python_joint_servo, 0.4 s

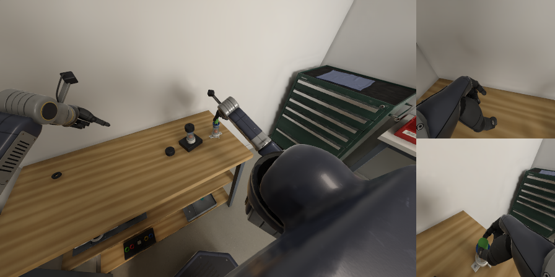R joints 73 57 -63 89 23 -74 86, 556 -518 138, 51 12 -85, 23 -97 0, 11, tips 15 28 124, 15 64 125, 6 45 63, -11 43 56, -22 42 51. L joints 10 86 -62 60 51 -68 77, 701 -23 276, 16 -55 -82, -95 -32 3, 37, tips 15 -11 125, 15 -82 125, 7 -43 74, -10 -40 66, -21 -39 59. Torso joints 560. Base. Head -41 44. Camera 97 -56 605, 54 -47 -70, -65 -76 0
right.servo_j([1.283, 0.988, -1.105, 1.550, 0.395, -1.299, 1.501])
right.gripper.move(0.011)
right.move_thumb(0.015, 0.028, 0.124)
right.move_index(0.015, 0.064, 0.125)
right.move_middle(0.006, 0.045, 0.063)
right.move_ring(-0.011, 0.043, 0.056)
right.move_little(-0.022, 0.042, 0.051)
left.servo_j([0.171, 1.494, -1.090, 1.045, 0.886, -1.182, 1.340])
left.gripper.move(0.037)
left.move_thumb(0.015, -0.011, 0.125)
left.move_index(0.015, -0.082, 0.125)
left.move_middle(0.007, -0.043, 0.074)
left.move_ring(-0.010, -0.040, 0.066)
left.move_little(-0.021, -0.039, 0.059)
torso.move(0.560)
base.move(0.000, 0.000, 0.000)
head.move(-0.713, 0.767)

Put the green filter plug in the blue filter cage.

right.servo_j([1.293, 0.958, -1.134, 1.533, 0.367, -1.255, 1.512])
right.gripper.move(0.000)
right.move_thumb(0.016, 0.041, 0.120)
right.move_index(0.017, 0.052, 0.122)
right.move_ring(-0.010, 0.042, 0.056)
left.move_ring(-0.010, -0.041, 0.065)
